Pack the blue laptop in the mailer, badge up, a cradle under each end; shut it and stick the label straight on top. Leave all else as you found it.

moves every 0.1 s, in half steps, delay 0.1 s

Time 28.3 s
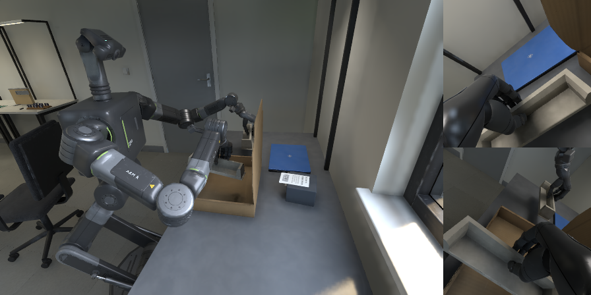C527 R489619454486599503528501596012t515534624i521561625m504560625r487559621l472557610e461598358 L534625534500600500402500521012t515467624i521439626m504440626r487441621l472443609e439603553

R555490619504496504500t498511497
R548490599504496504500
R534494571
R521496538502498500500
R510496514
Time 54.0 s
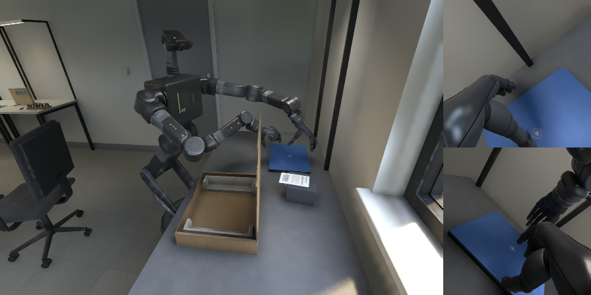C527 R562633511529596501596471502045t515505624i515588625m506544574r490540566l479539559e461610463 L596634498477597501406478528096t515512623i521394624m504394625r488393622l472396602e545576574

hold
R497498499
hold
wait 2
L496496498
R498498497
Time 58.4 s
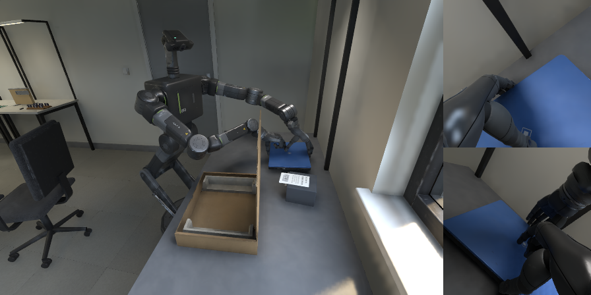C527 R567643511527596500596473499053t515497624i515588625m506544574r490540566l479539559e464609468 L591641499479598500405480525096t515512623i521392623m504392625r487393621l472396602e545581578

R454436506498508494500 L408458510502510503500i499521505
R448442508498512494500t490540494 L401462510502514506500r501513503
R445448507497514495500t490541494e492502491 L397466510502516506500i499521505
R442454507497518495500t490542494e493502497 L394472510503518505500i499521505m501518501r501511502
R442460507497520495500t490543494 L390478508503522505500
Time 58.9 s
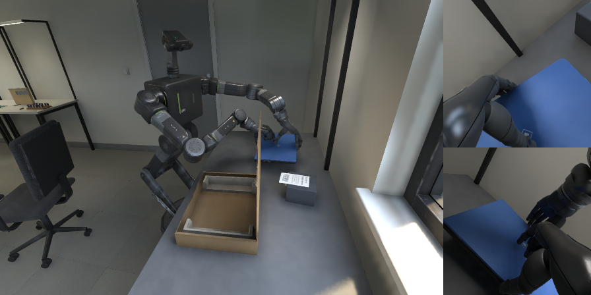C527 R554632515527596499596473492054t515497624i515588625m506544574r490540566l479539559e460612465 L578631501480598501407481532096t515512623i521394624m503394626r487395622l472396602e547577588

R441468505497522495500 L390486508503524505500
R440474503497522495500 L387490507503524505500m500517500r500510502
R445480500495520496500 L393496508503520505500i499521505r500509502
R452482496495516496500 L402498507503516505500
R467486490495510496500t492543494e497502495 L422502508503512505500m501517500
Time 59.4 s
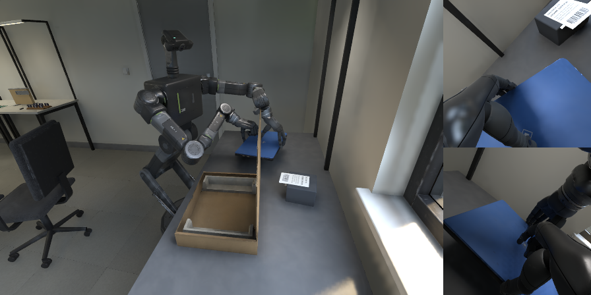C527 R536627521527596495593473476054t514497624i515588625m506544574r490540566l479539559e457617469 L557626503481598504414481548096t515512623i521394624m504395626r487395622l472396602e547576592

R481488486497506495500 L441504508r501508502
R496488483 L458504509m501516500
L467504508505502504500
R511488481 L474502508m500516500r500508501
Lr500507501
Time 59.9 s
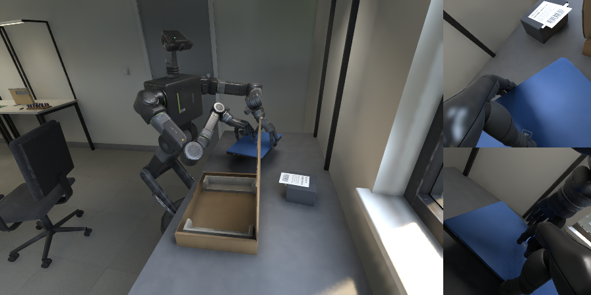C527 R527627522526596492591473470054t514497624i515588625m506544574r490540566l479539559e456619470 L546626503481598505417481553096t515512623i521394624m505394625r488394622l472396602e547577592

Rt493543494
hold
Rt493542494
hold
Lm500516501r500506502
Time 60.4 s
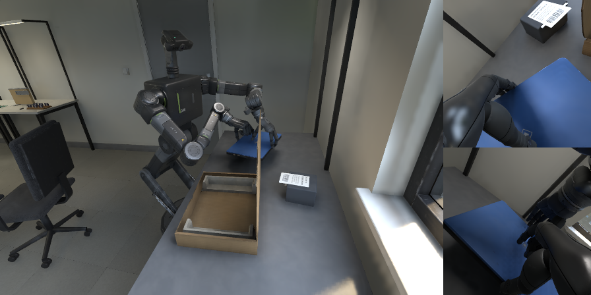C527 R527627522526596492591473470053t514497624i515588625m506544574r490540566l479539559e456619469 L546626503481598506418481553096t515512623i521394624m504394625r488394622l472396602e547577592

Li498522505
Rt493542494
Lr500506501
hold
Rt494542494 Lm500516501
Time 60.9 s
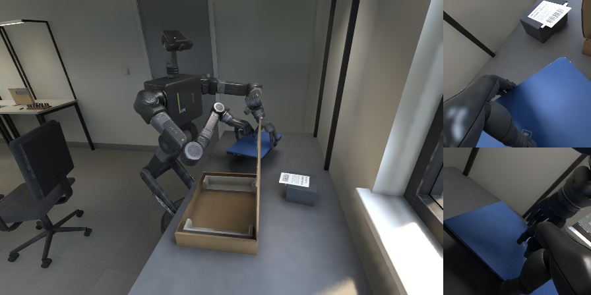C527 R527627522526596492591473470053t515497624i515588625m506544574r490540566l479539559e456619469 L546626503481598506418481553096t515512623i521394624m504394625r487394622l472396602e547577592

Lr500505501
hold
hold
Li499523505
Lm501515501
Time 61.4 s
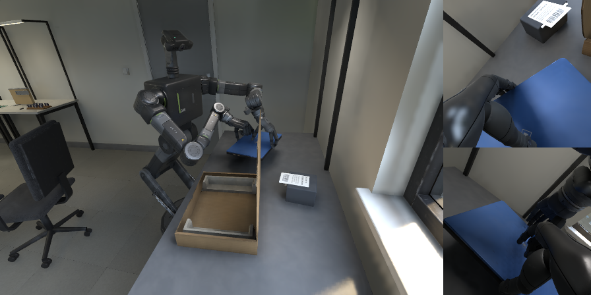C527 R527627522526596492591473470053t516497624i515588625m506544574r490540566l479539559e456619469 L546626503481598506418481553096t515512623i521394624m504394625r487394622l472396602e547577592

Lr500505501 B500498501
B499492503
B497484506
Li499524505m500516501 B496476510
B496469513
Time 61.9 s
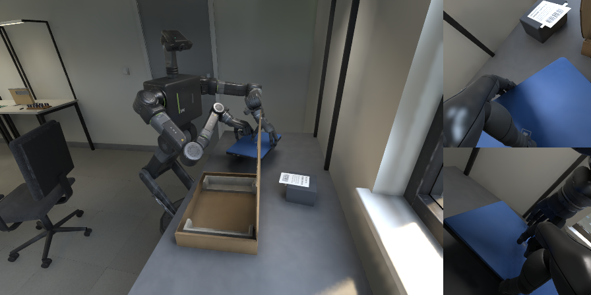C527 R525627521526596492592473471053t516498624i515588625m506544574r490540566l479539559e455619467 L545626502480598505417480552096t515512623i521393624m504393625r487393621l472396602e544577590

Lm500517501 B495461516
Li499525505 B494455518
B493449520
B492445522
Rt492541494 Lr501506502 B492440525
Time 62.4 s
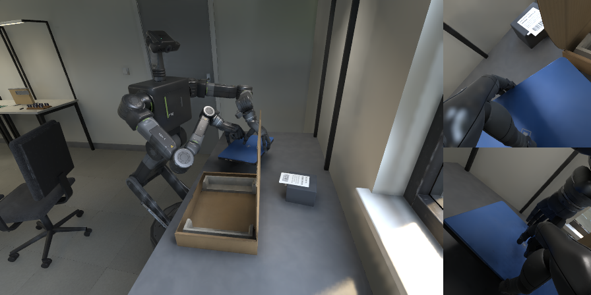C527 R512627509527596494593473477053t516498624i515588625m506544574r490540566l479539559e445619451 L533626492480598504414481547096t515512623i521393624m504393625r487393621l472396602e527577580

B492436526
Li499526505m500518500 B492433527
B491431528
B491430529
Lm500518501r500507502 B491429529
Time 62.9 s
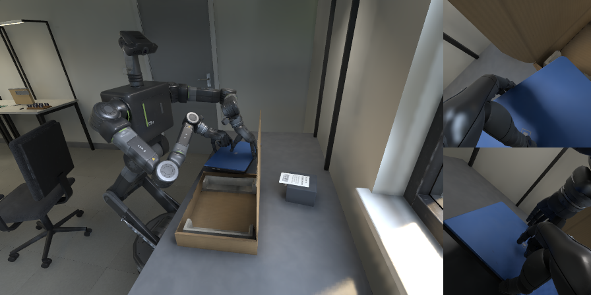C527 R494627490527596497595473486053t516498624i515588625m506544574r490540566l479539559e433619426 L516626475480598502410481538096t515512623i521393624m504393625r488393622l472396602e502577562

B491431528
Li499526505 B491431528
Lm500519501 B492435527
B492439525
B492443523
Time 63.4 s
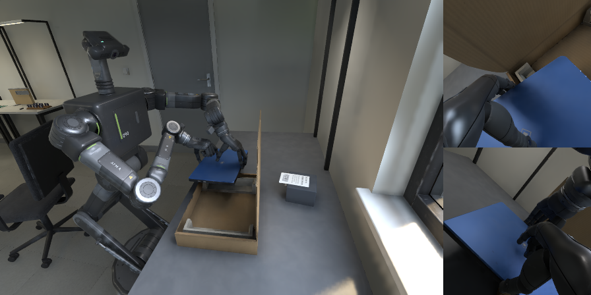C527 R475627467528596500596472497053t516498624i515588625m506544574r490540566l479539559e422619398 L499626454480598500406481529096t515512623i521394624m504393625r488393622l472396602e476577541

Lr500507501 B493449521
Li499527505m500519501 B494454519
Lm500519502 B495460517
B495466514
B496473511
